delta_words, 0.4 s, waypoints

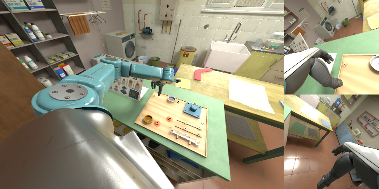R 535 316 -241, 0 100 -1, 92 0 39, 96, tips 15 -12 123, 21 106 124, 4 106 125. L 104 471 517, -1 100 -1, 36 0 -93, 67, tips 15 -6 124, 24 -88 125, 7 -87 125. Base. Head 53 45. Camera 1458, 0 70 71, 100 0 0

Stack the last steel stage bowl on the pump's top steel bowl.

R right 0 L right 136 down 56 away 8 cw 11 close 1t500499500i500500500m500500500 B500500500
